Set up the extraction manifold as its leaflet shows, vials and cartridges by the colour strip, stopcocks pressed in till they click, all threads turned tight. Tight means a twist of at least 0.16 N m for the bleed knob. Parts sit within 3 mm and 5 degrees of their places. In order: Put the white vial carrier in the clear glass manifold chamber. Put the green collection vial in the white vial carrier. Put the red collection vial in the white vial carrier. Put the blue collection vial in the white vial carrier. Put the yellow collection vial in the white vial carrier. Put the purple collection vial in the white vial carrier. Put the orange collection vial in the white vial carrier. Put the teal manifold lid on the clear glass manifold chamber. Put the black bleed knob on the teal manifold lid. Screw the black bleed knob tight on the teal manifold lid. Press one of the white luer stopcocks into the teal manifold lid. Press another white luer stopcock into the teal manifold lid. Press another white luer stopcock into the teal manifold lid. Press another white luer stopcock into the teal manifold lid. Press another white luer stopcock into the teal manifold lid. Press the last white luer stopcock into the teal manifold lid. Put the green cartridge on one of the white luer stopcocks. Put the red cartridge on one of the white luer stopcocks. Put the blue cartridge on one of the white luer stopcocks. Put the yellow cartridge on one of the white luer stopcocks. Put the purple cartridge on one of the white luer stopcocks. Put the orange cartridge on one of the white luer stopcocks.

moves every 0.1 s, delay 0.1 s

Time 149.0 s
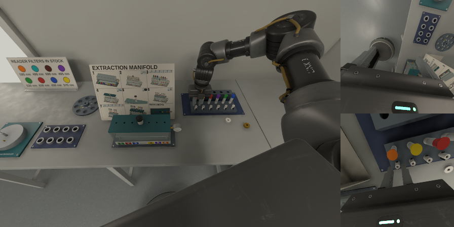C552 R538641375500600500600500502023e584541349 L368564279500600500504500600110e362493218 E479552

hold
hold
R501506500
R501512499500501500500
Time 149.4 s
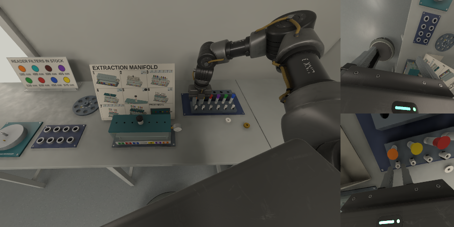C552 R538641375500600500600500502023e584541349 L368564280500600500504500600110e362493218 E479552

R500517499
R500517500
R500511500
hold
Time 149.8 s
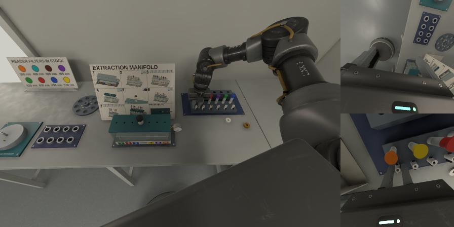C552 R538648375500600500600500501023e583544349 L368564280500600500504500600110e362493218 E479552

hold
R500499500500500500477
R500500500
R500500500
